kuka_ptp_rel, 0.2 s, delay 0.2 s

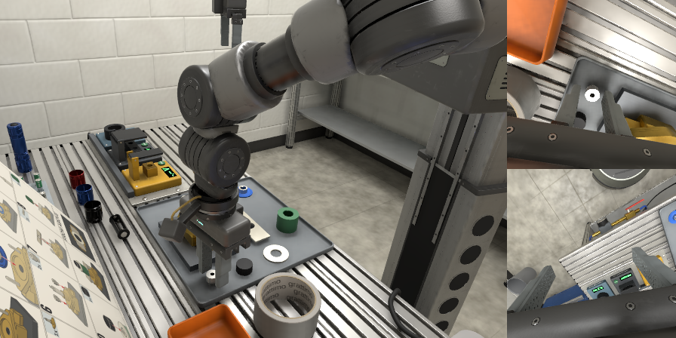R joints -38 139 37 130 -56 20 167, 412 -330 1129, 0 0 -100, 0 100 0, 110. L joints 93 19 -126 84 -56 6 3, 561 205 890, -1 0 -100, 45 -89 0, 31. Torso joints 815. Base. Camera 656 652 1325, -28 -83 -48, -96 29 6

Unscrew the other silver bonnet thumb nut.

R: PTP_REL {A1 -0.10, A2 0.02, A3 -0.04, A4 -0.22, A5 0.01, A6 0.06, A7 -0.18}
L: PTP_REL {A1 4.94, A2 -2.17, A3 -0.37, A4 1.33, A5 -1.01, A6 4.05, A7 -13.32}
